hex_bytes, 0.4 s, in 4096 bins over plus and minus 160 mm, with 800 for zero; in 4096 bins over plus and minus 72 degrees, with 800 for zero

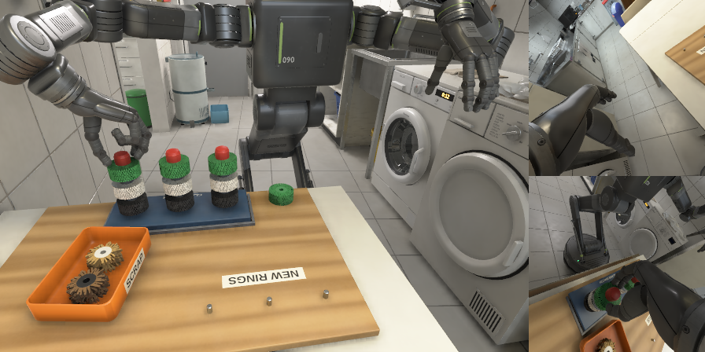R -269 255 526, 0 100 0, 74 0 68, 38, tips 14 20 125, 24 73 126, 6 73 125, -10 40 66, -22 39 59. L 372 163 613, 0 100 0, -20 0 98, 96, tips 15 12 123, 21 -106 124, 4 -106 125, -13 -107 122, -28 -104 102. Base. Camera 421, 0 49 87, 100 -1 0

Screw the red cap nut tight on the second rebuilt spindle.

80B7FC7FF7FB7FB819BBA81386E80A80078D80080079E8018008008008008008008078057FD800800800000800800800800800800800800800800800800800800800800800800
